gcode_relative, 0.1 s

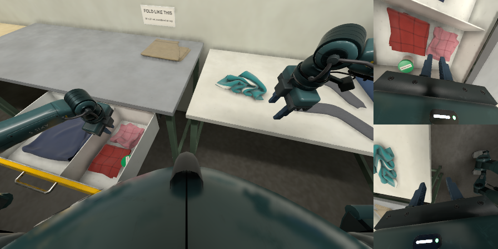R 426 -282 1002, 22 0 -98, -98 1 -22, 50. L 463 325 840, 25 10 -96, 95 -24 22, 18. Base. Head 0 52. Camera 104 0 1330, 61 0 -79, 0 -100 0

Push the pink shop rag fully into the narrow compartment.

T2 G91 G1 X13.0 Y4.3 Z-15.7 A0.9 B-1.7 C0.3 S0.0
